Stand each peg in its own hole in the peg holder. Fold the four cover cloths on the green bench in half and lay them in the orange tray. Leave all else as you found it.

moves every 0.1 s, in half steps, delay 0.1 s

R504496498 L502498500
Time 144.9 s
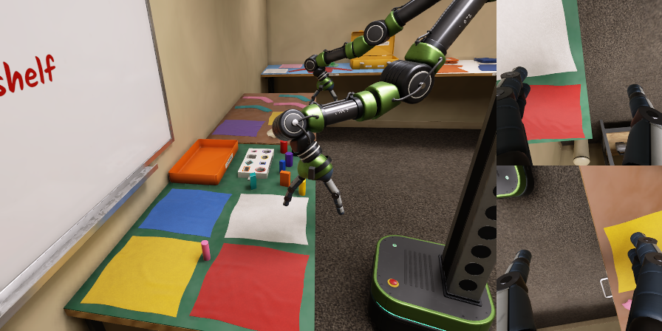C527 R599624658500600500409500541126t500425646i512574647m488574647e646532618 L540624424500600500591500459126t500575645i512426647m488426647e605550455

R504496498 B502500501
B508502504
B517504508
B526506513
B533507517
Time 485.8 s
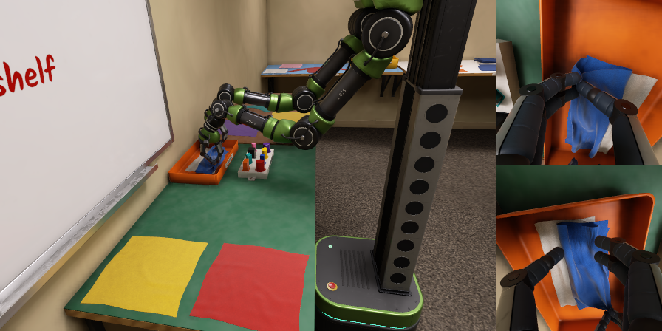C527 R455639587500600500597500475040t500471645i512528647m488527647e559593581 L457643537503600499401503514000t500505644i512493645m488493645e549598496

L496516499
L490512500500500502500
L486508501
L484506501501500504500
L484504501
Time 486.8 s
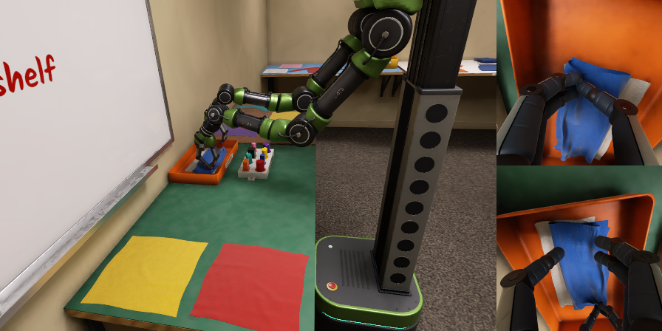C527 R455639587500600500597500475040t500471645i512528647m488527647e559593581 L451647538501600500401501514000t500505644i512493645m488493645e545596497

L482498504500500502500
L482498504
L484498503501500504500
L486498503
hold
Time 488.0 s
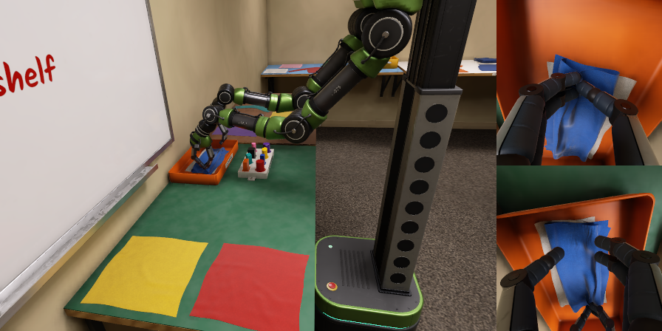C527 R455639587500600500597500475040t500471645i512528647m488527647e559593581 L446647539499600500401499514000t500505644i512493645m488493645e542593499

L488500501
L486502501500500498500
L486500503
L486500503
L488500501
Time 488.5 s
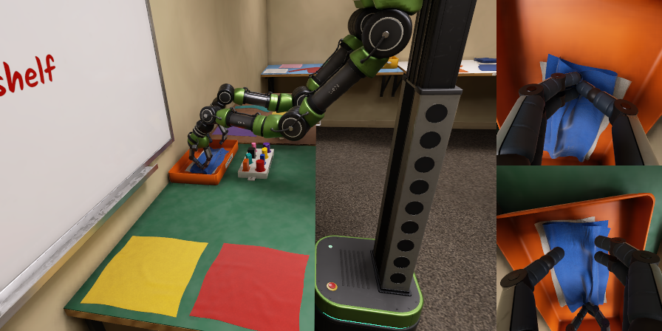C527 R455639587500600500597500475040t500471645i512528647m488527647e559593581 L443647540500600500401500514000t500505644i512493645m488493645e539590499

L490500500
L492498500
L496500501
hold
hold
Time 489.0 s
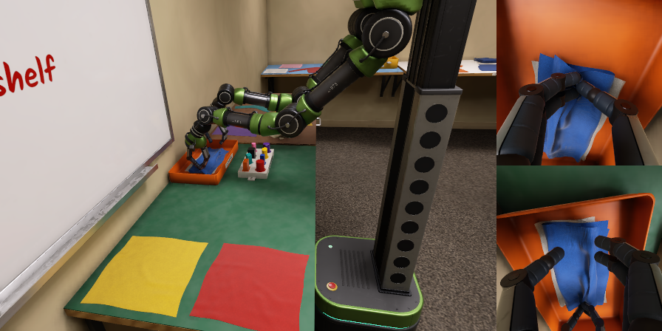C527 R455639587500600500597500475040t500471645i512528647m488527647e559593581 L441648540500600500401500514000t500505644i512493645m488493645e536588500

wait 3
L504502499
L504504499
L504506499
L504506499
L504506499
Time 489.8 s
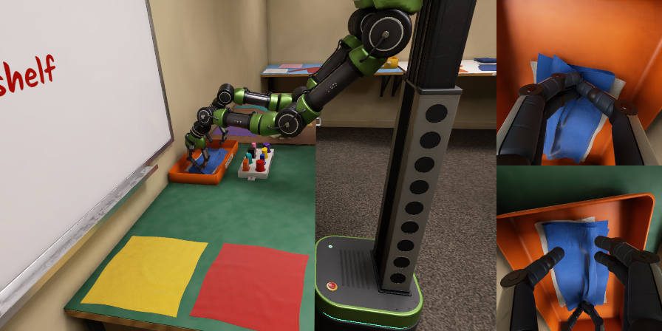C527 R455639587500600500597500475040t500471645i512528647m488527647e559593581 L441649540500600500401500514000t500505644i512493645m488493645e536588500

hold
hold
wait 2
Lt500499500i500501500m500501500
Lt500507501i500494501m500494501
Lt500516502i500487501m500487501
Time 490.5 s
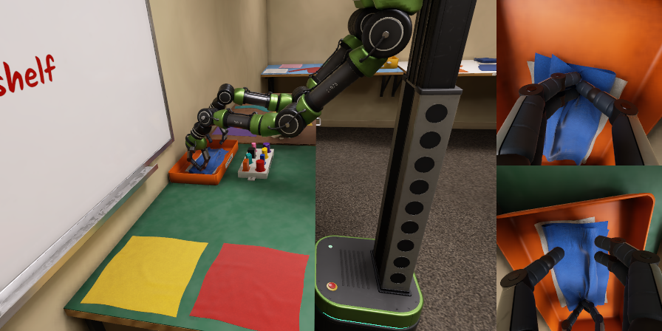C527 R455639587500600500597500475040t500471645i512528647m488527647e559593581 L441650540500600500401500514000t500505644i512493645m488493645e537588500

Lt500518502i500485501m500485501
hold
Lt500506500
hold
hold
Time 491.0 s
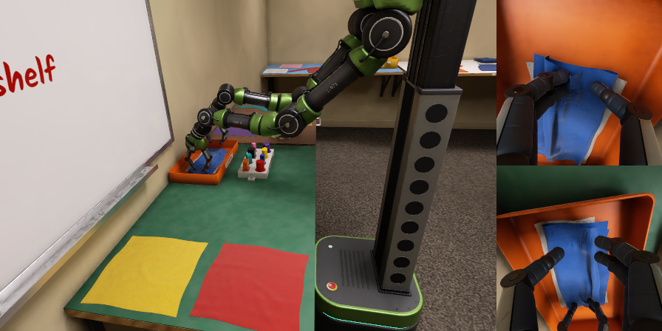C527 R455639587500600500597500475040t500471645i512528647m488527647e559593581 L441650540500600500401500514030t500524646i512477647m488477647e537588500

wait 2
L502492500
L504486499
L504476501
L506470501
L506464501500500502500
L508460498
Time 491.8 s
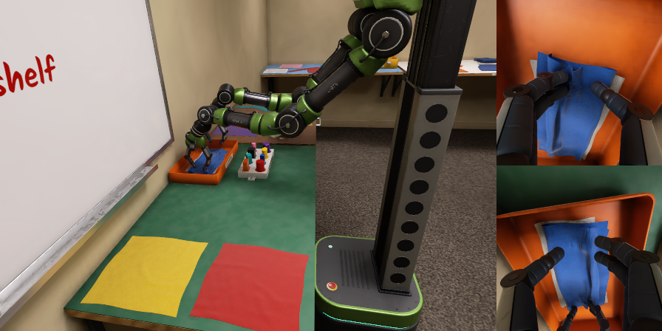C527 R455639587500600500597500475040t500471645i512528647m488527647e559593581 L441647540500600500401500514030t500524645i512477647m488477647e537588500

L514454497
L518452496
L520454496
L516464497
L512478498
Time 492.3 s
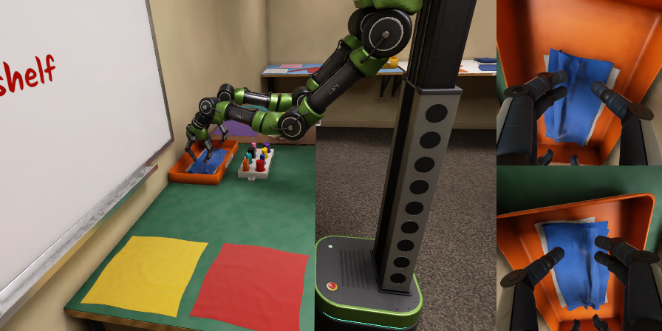C527 R455639587500600500597500475040t500471645i512528647m488527647e559593581 L443638540499600500401499514030t500524645i512477647m488477647e539591500

hold
hold
L502496500
hold
hold
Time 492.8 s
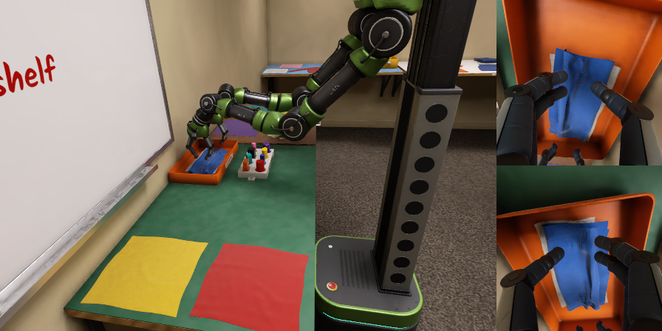C527 R455639587500600500597500475040t500471645i512528647m488527647e559593581 L445635540500600500401500514030t500524645i512477647m488477647e540591499

hold
R507494496 L507496496m500499500
R513488493502502500500t500501500i500499500m500499500 L513494495t500502500i500498500m500498500
R522478487 L525488491
R529470482t500501500 L534482487t500502500i500498500m500498500
R534464478500504500500t500503499i500497499m500497499 L539480483
